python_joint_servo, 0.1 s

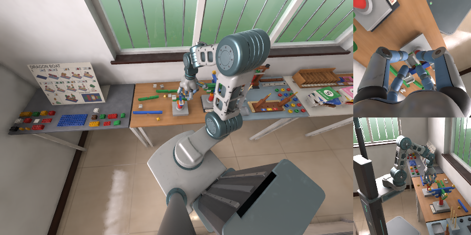R joints 90 -77 8 124 0 47 -81, 361 -239 912, 1 0 -100, 38 92 1, 32, tips 0 -26 157, 26 0 157, 0 25 157, -25 0 157. Torso joints 575. Base. Head -36 61. Camera -7 124 1529, 39 -29 -88, -59 -80 0
arm.servo_j([1.577, -1.336, 0.146, 2.170, -0.008, 0.817, -1.415])
arm.gripper.move(0.032)
arm.move_thumb(0.000, -0.026, 0.157)
arm.move_index(0.026, 0.000, 0.157)
arm.move_middle(0.000, 0.025, 0.157)
arm.move_ring(-0.025, 0.000, 0.157)
torso.move(0.575)
base.move(0.000, 0.000, 0.000)
head.move(-0.636, 1.066)

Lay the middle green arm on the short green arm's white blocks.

arm.servo_j([1.547, -1.327, 0.101, 2.125, -0.009, 0.907, -1.409])
arm.gripper.move(0.041)
arm.move_thumb(0.000, -0.030, 0.157)
arm.move_index(0.030, 0.000, 0.157)
arm.move_middle(0.000, 0.029, 0.157)
arm.move_ring(-0.031, 0.000, 0.157)
base.move(0.000, 0.000, -0.001)
